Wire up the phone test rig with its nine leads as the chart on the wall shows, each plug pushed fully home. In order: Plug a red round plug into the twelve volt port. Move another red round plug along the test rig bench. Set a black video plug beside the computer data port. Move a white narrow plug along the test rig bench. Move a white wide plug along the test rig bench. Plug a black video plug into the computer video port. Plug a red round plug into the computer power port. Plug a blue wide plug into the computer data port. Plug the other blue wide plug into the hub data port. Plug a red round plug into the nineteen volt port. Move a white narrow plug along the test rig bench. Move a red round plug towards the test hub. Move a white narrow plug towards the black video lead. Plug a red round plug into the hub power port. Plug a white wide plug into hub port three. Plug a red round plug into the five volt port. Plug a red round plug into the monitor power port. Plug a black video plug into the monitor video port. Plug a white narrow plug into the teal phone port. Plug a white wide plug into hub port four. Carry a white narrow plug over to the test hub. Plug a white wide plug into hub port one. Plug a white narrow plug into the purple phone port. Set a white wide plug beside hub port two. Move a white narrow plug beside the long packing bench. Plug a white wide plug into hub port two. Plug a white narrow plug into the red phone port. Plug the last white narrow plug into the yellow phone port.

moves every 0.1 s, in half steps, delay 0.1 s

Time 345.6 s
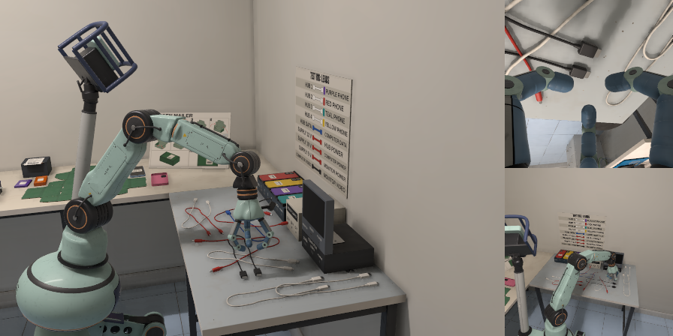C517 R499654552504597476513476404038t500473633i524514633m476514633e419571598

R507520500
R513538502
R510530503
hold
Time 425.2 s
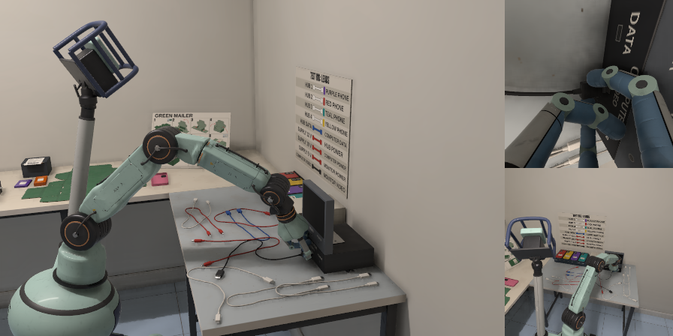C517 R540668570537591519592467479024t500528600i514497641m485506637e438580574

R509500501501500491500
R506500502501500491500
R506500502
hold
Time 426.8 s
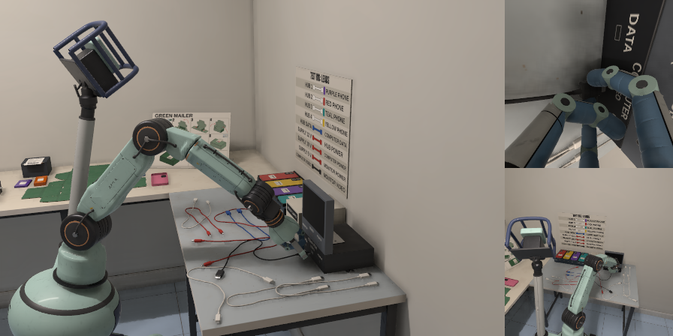C517 R538666570552583521585454474024t500528600i515498642m486508637e431574575

R489456485497492505500
R481454469492486511500
R473464456486480517500
R466482448482474519500
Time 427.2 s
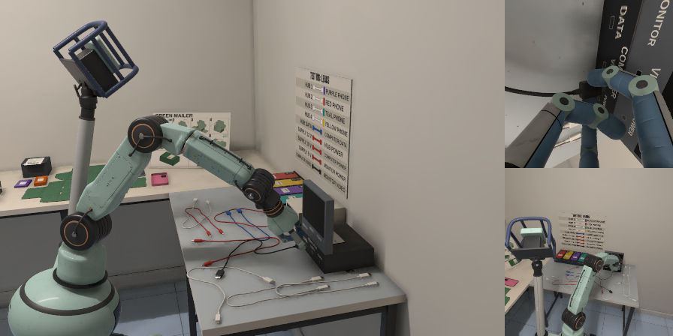C517 R533657564544588520590459485024t500528600i515498642m486509637e428572573

R462494446479468519500
R464504444476468517500
R469522453474470516500
R477538466478474514500
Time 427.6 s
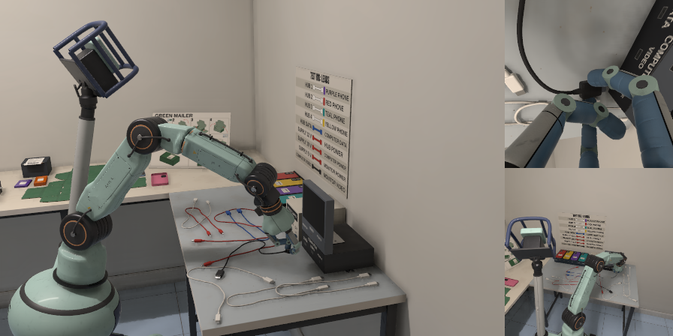C517 R525659553528595512595470512024t500528600i515498642m486509637e429573571

R489538485483482510500
R496532495488488506500
R500518500
hold
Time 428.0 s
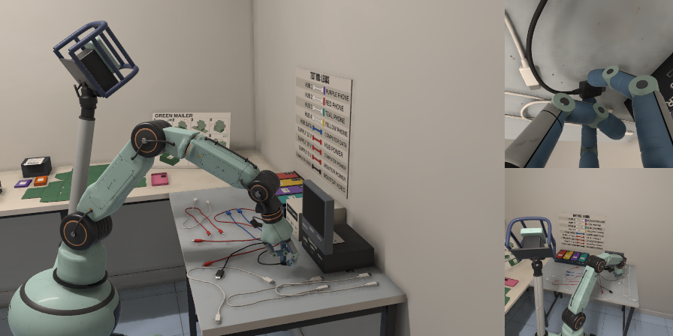C517 R524665550523597506594476524024t500528600i515498642m486509637e432575571

hold
hold
R500508500
R500520500
R499532502
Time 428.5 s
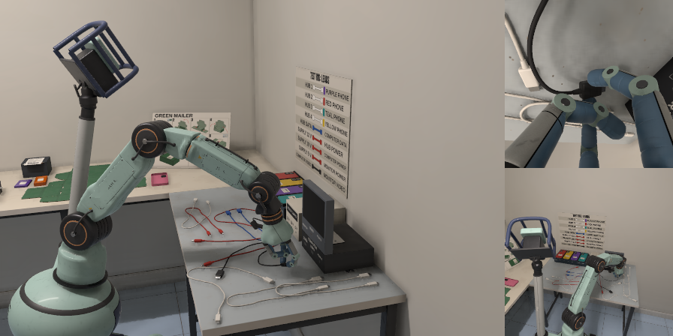C517 R524667550523597506594476524024t500528600i515498642m486509637e433575571

R499538502
R498532499
R500524500
R498522499t500500501i493503499
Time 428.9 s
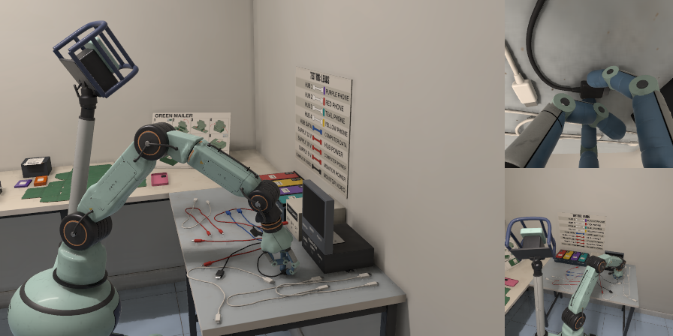C517 R524672551523597506594476524024t500528600i515499640m485508637e434576570

Rt500500502i494502500
Rt500500502
hold
R503502500500500500500
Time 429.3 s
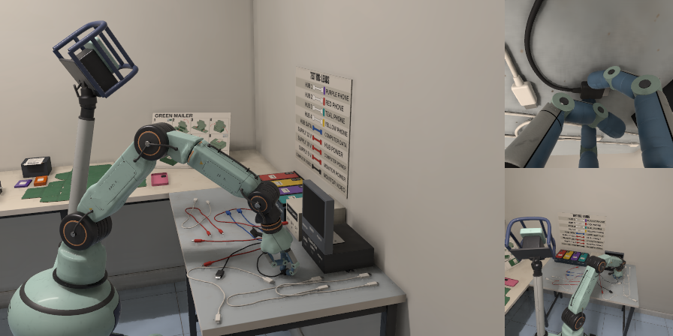C517 R524672551523597507594476524024t500528602i515499639m485508637e434577570

Rt500500498
hold
hold
Ri493502499
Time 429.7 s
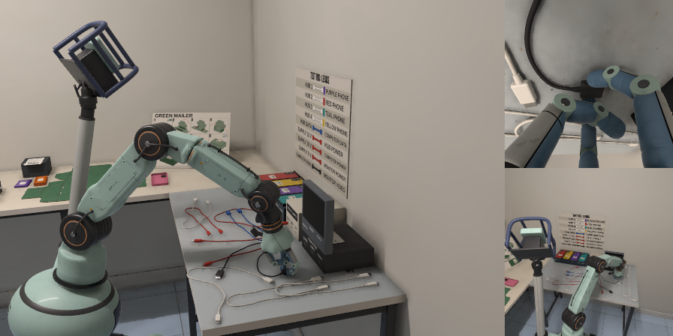C517 R524672551523597507594476524024t500528600i515498640m485508637e434577570

Ri501502500m502500498
Rt500500501i506507499m492505498
Rt500500502i504511499m489507502
Ri502514499m486508504
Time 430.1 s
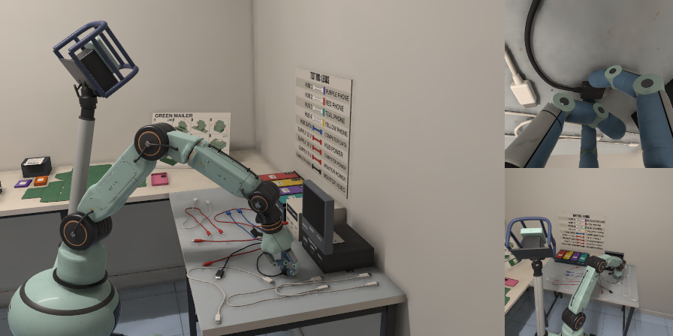C517 R524672551523597507594476524031t500528601i518504639m480512636e434577570

Ri506514501
Ri508507505m499500504
Rt500500498i503499504m506497503
Ri499496503m508496503
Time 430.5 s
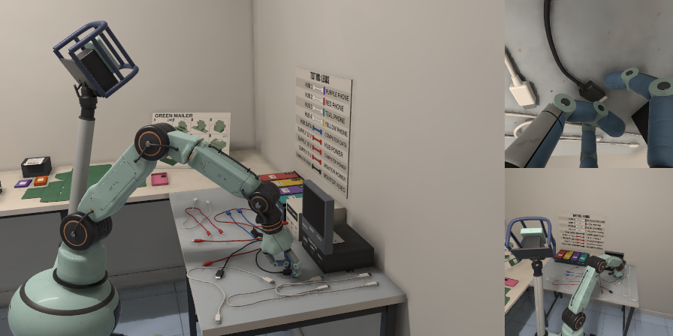C517 R524672551524597507594475524043t500528602i524515642m473515642e434577570

Ri496493502m508496502
Ri495492502m508495502
Ri495491502m507495502
Rt500500501i497492502m505496502
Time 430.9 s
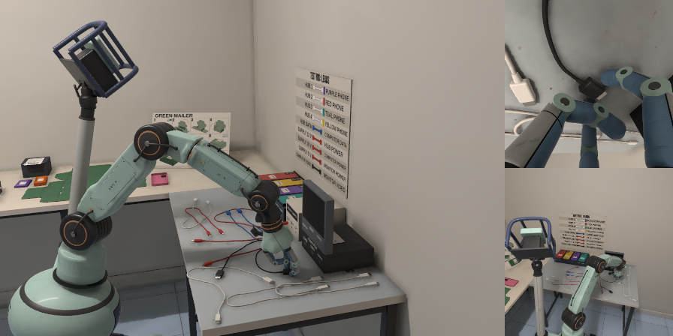C517 R524671551524597507594475524033t500528600i520511645m481511645e434576570

Rt500500502i501495502m499499503
R497512498i505497501m493502502
R497512498i504503499m494503499
R498492499i501501500m497501500
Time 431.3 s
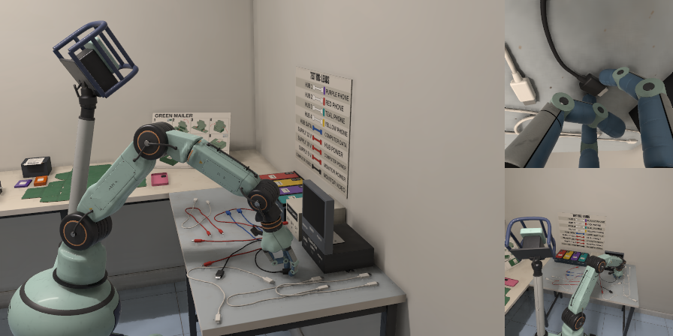C517 R524671551524597507594475523033t500528602i521511646m481512646e433576570

R500462500t500500499i500499501m501499501
R505444493499500502500t500489509i506503502m494503502
R506448485t500466524i510506501m490506501
R505470486499500502500t500460525i510507497m488507498
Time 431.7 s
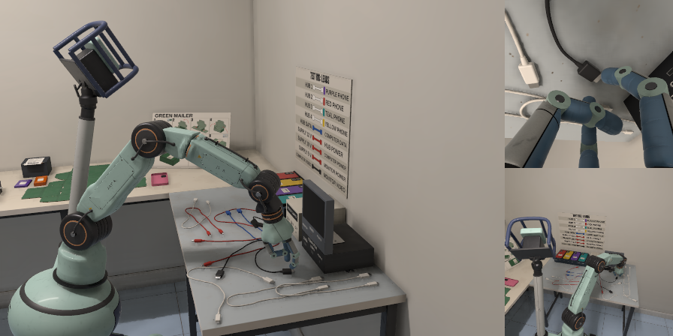C517 R524662549523597507594476524033t500516613i526514648m475514647e432575570

R502488494t500467517i506504493m493504493
Rt500476510i501501491m498501491
Rt500485506i498499490m502499490
Rt500492505i496498491m504498491
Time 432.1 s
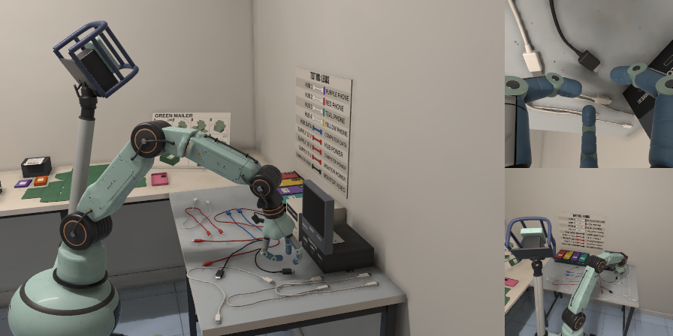C517 R525660548523597506594477524044t500478633i529516638m471517638e432575570

Rt500506507
Rt500508505m501499498
Rt500519493
Rt500520491
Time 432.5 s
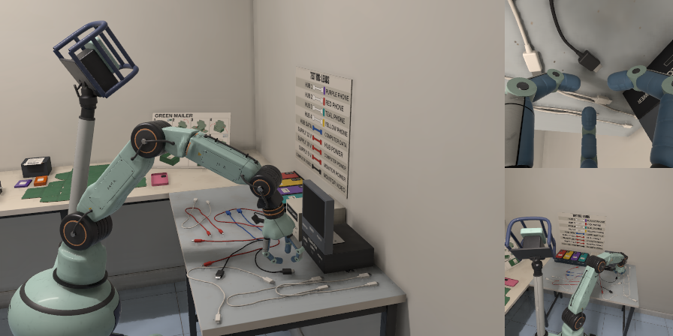C517 R525660548523597506594477524034t500486637i526515632m474515633e432575570

Rt500519490
Rt500518488
Rt500517487
Rt500515486
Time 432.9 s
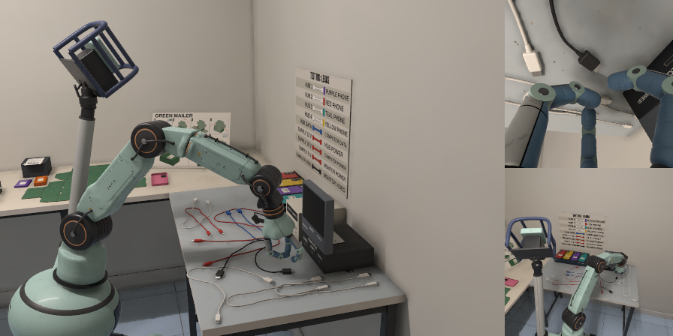C517 R525660548523597506594477524032t500511621i526515632m473515633e432575570

Rt500514484
Rt500512484
Rt500508488
hold
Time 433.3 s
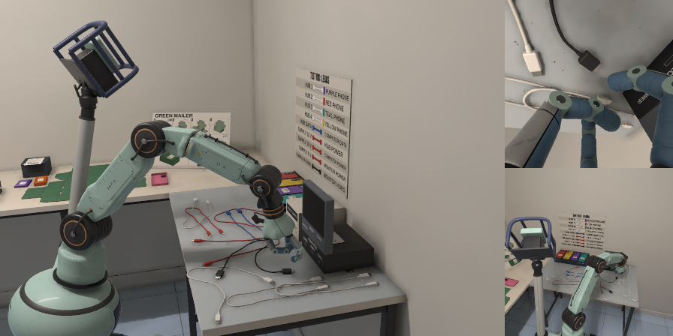C517 R525660548523597506594477524042t500527603i526515632m473515633e432575570

hold
R499506502500502500500
R497516505500506500500
R493528510500516500500t500500501
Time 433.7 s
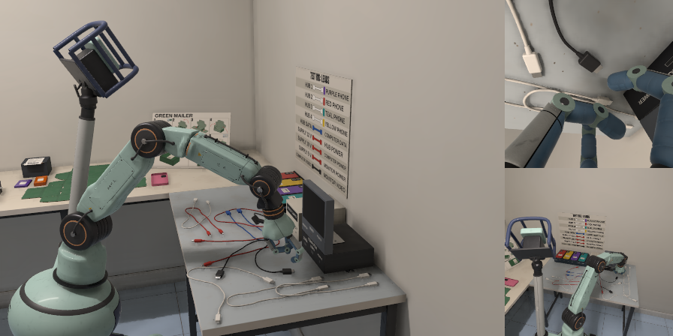C517 R524662549523597506595477522043t500528600i526515632m473515633e432575570

R489536512498526499500t500500502
R489542512498526499500
R492542511498522499500
R495538507500514500500
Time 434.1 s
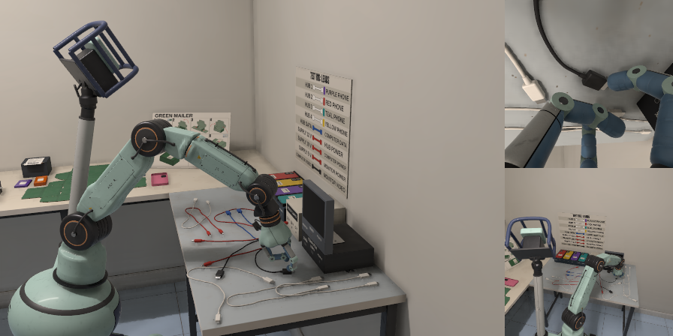C517 R522671551524597501597476504043t500528602i526515632m473515633e432574572

R496528502500506500500
R500518500
R500512500
hold
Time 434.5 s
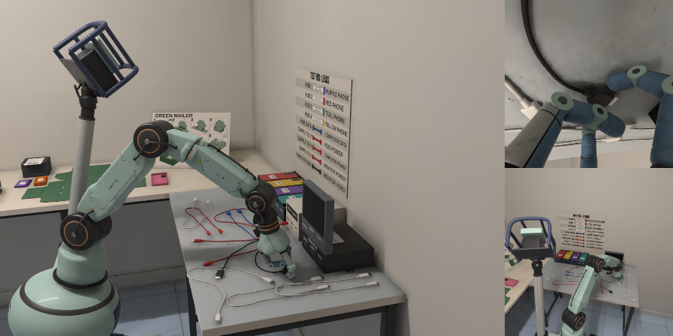C517 R522675551524597500597476502043t500528602i526515632m474515632e433575572

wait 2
R499502502
R499498502
R499498502
hold
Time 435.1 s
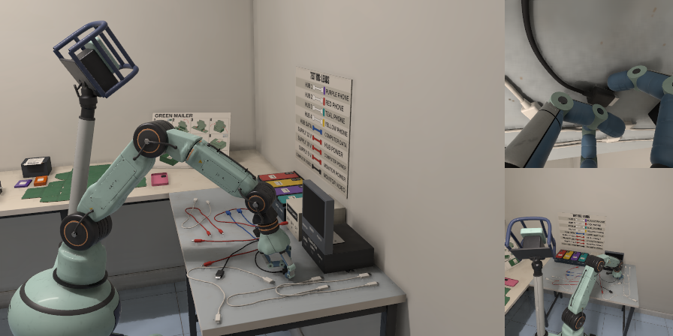C517 R522675552524597500597476502044t500528602i526515632m473515633e432575573

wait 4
R497498500
hold
hold
hold
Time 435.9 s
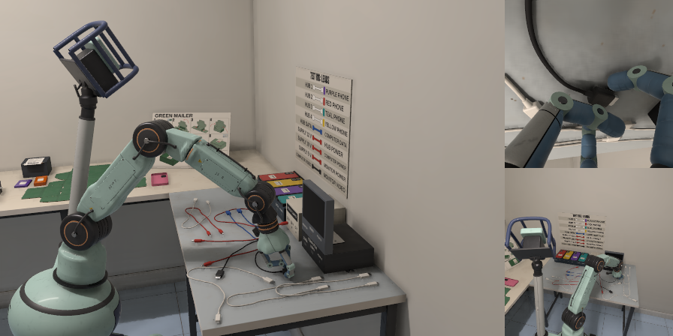C517 R522674552524597500597476502044t500528602i526515632m473515633e432575573

Ri494497503m506497503
hold
Ri494497502m507496502
Ri493496500m506496502
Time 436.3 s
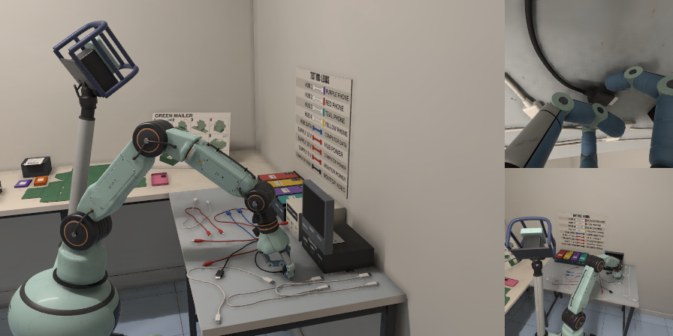C517 R522674552524597500597476502037t500528602i522513635m478513635e432575573

Ri493496501m506495502
Ri493495500m506495502
Ri491495498m506494501
Ri490494496m506494500
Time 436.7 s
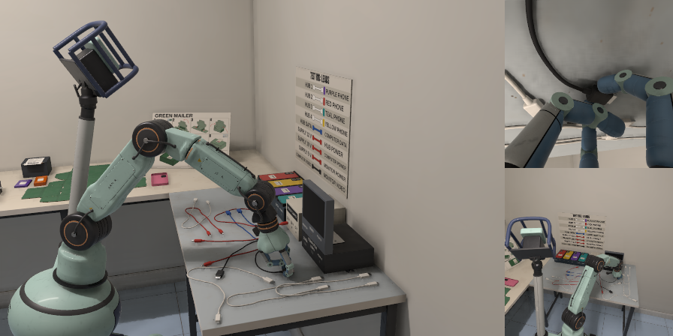C517 R522673551525597500597475502028t500528602i516508636m483510637e432574573

Ri490496495
Ri491498496
Ri492500496m505496499
Rt500500498
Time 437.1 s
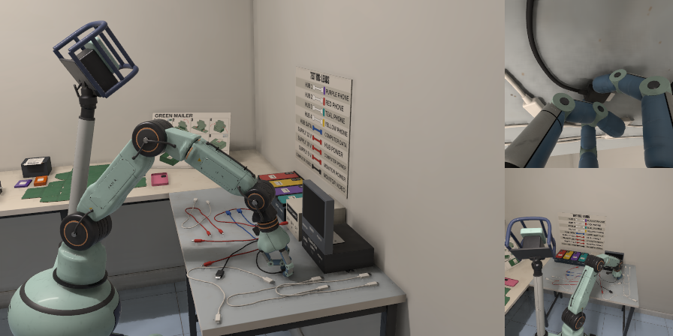C517 R522673552525597499597475502026t500528602i514505636m483509638e432574573

R499508502
R499496502
R500482500500500500500i492501496m506495498
R501468498t500500501m506497498
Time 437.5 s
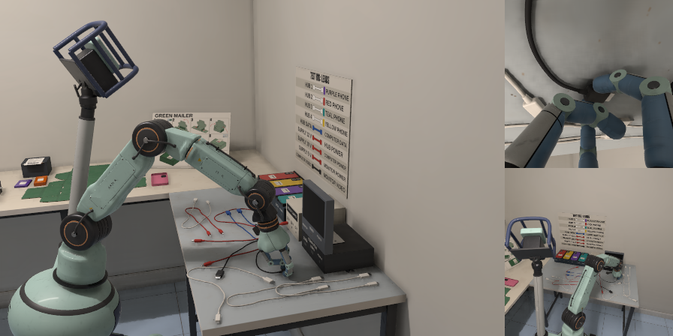C517 R522672552524597500597476502026t500528600i514506636m482507639e431574573

R500460500i493500497
R500468500t500500502
R500480500i494498497
R500488500m506499499
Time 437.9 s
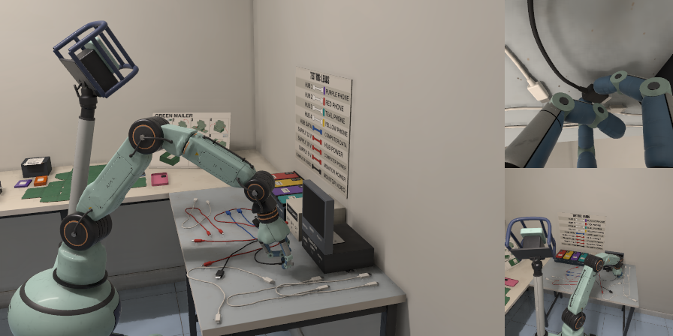C517 R522665552525597499597475502026t500528602i513507636m481505639e429572573

Rt500500498
R500500500
hold
R500498500
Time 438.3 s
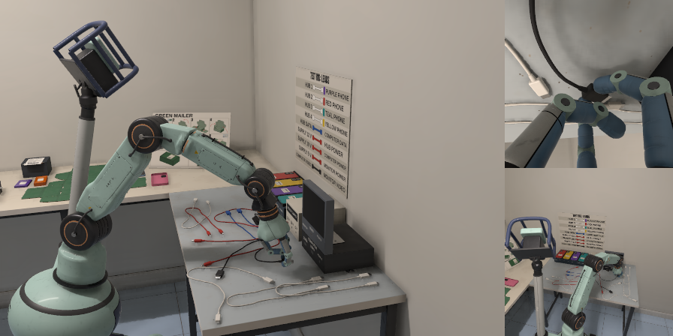C517 R522664552525597499597475502026t500528600i514507636m481505639e429572573

R500488500500498500500
R503476500500492500500
R516470504500486500500
R532470513502480501500
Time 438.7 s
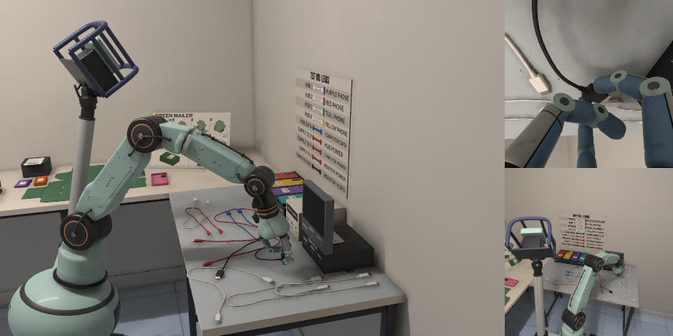C517 R522661552525597500597475506026t500528600i514507636m481505639e429572573

R546488518502476501500
R550504519502478501500
R542510518500484500500
R526508511500490500500
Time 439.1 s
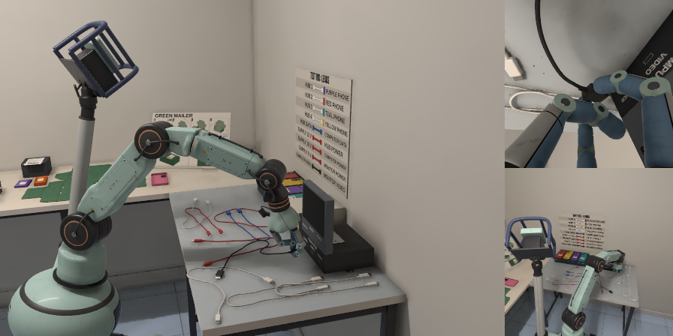C517 R532659555523597505595476521026t500528600i514507636m481505639e436579572

R514504505
hold
R500500500501500498500
hold
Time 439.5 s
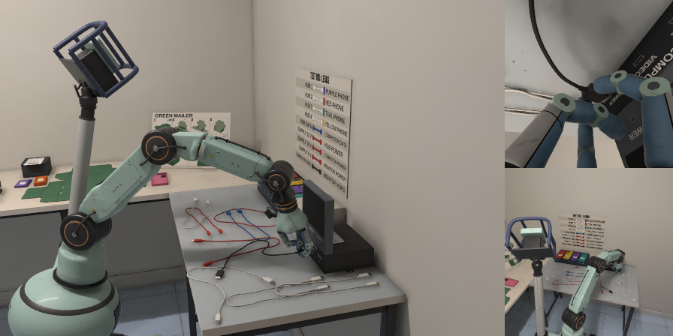C517 R534660557523597506594476524026t500528600i514507636m481505639e438580572

hold
R499504509498498499500
R498510520495496497500
R496516536490492493500
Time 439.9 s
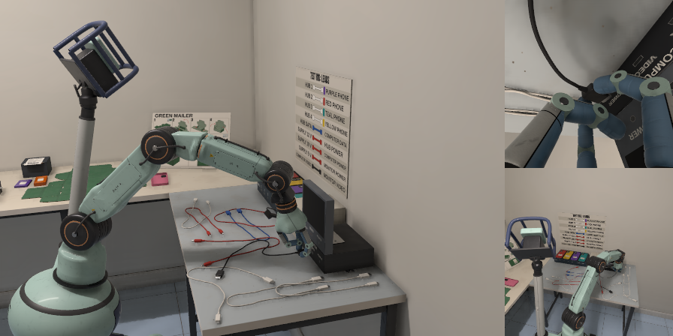C517 R534660558524597505594476525026t500528600i514506636m481505639e437579573

R493522547487488491500
R495526548487486491500
R499528543488486489500
R505526528491490491500
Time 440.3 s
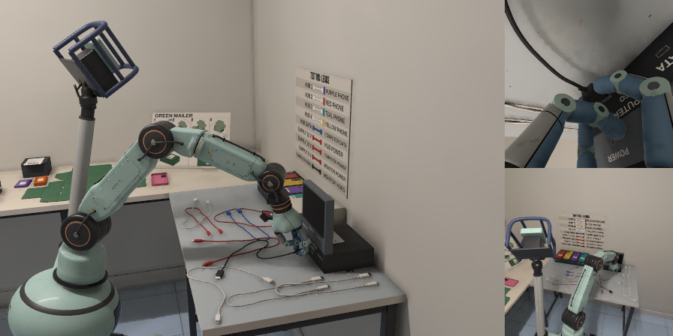C517 R534665567530595499589472535026t500528600i514506636m481505639e434576578

R508518513495494497500
R506512502
hold
R500500500
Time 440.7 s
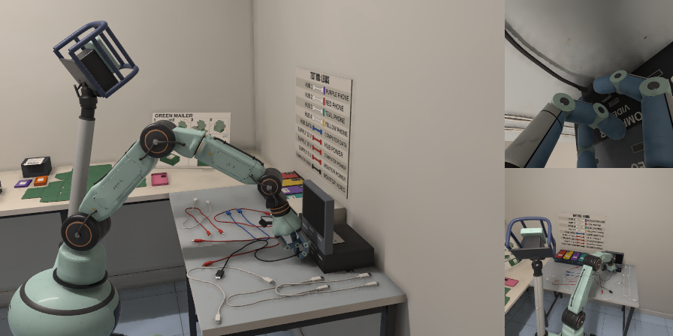C517 R535669569533595497587471540026t500528600i514506636m481505639e435577579

hold
R502500501t500500502m506499498
R507500500501500498500t500499500
R513498499502500497500t500500499m505498499
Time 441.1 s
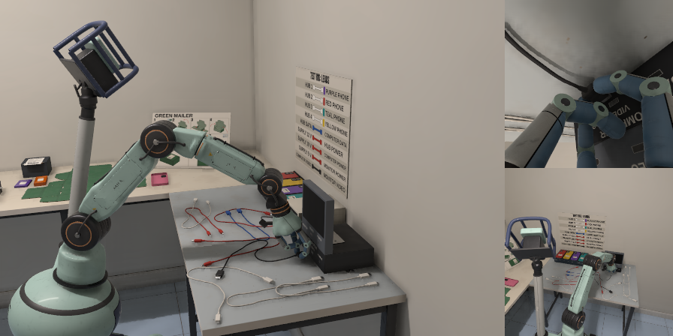C517 R536669570533594498587471540025t500528601i514506636m481504639e435577579

R513498499
R510500503m505498499
hold
hold
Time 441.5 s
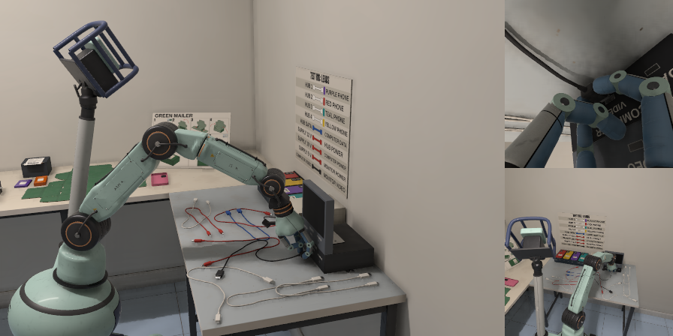C517 R538669570534594498587470539025t500528600i513506636m481503640e436578579

hold
R503500500
R507500500
R506500502
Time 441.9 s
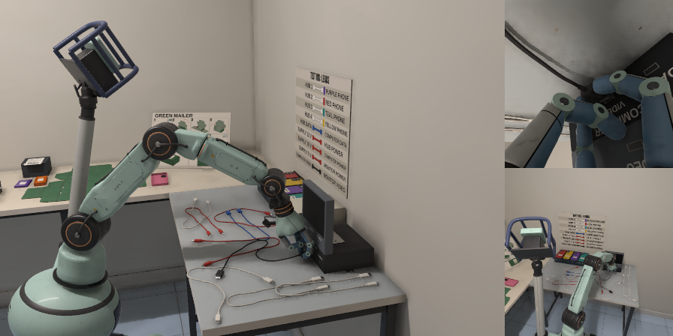C517 R539669570534594498587469539025t500528600i513506636m481502640e437579579

R504500501
R504500501
hold
hold
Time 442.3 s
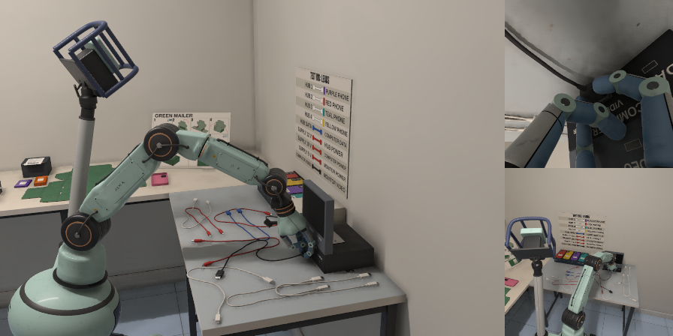C517 R539668570534594498587469539025t500528600i513506636m481501640e437579579

hold
hold
R497500500
R494500498500498500500
R494500498496492499500
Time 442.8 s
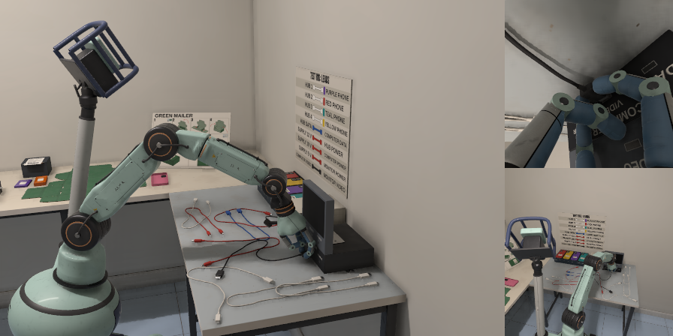C517 R539668570534594498586469540025t500528600i513506636m481501640e437579579

R496500499491486499500
R499500502494488498500
R500498500
hold
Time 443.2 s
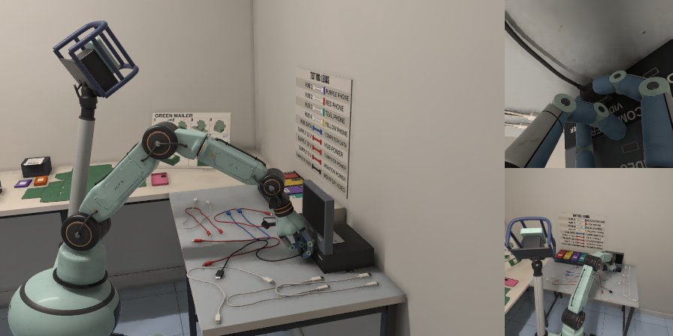C517 R538668570535594497583470547025t500528600i513506636m481501640e436578579

hold
hold
R502502501496496495500
R502502501496494492500
R503500502497496493500
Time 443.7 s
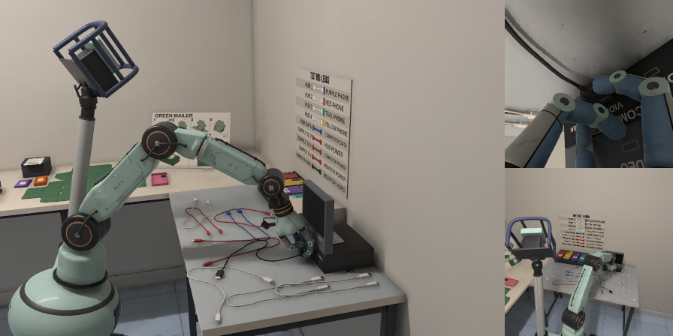C517 R538669570537593497581469549025t500528600i513506636m481501640e435577580

R508500503
R508502503501498496500
R507502500501500491500
R506500502504500488500
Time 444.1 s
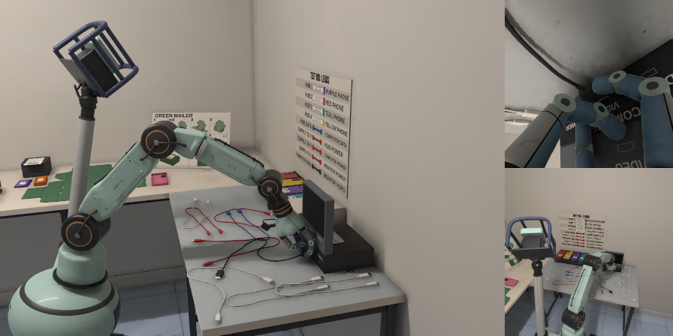C517 R540669570541591497579466551025t500528600i513505636m481500640e435577580

R506500502504500488500
hold
hold
hold
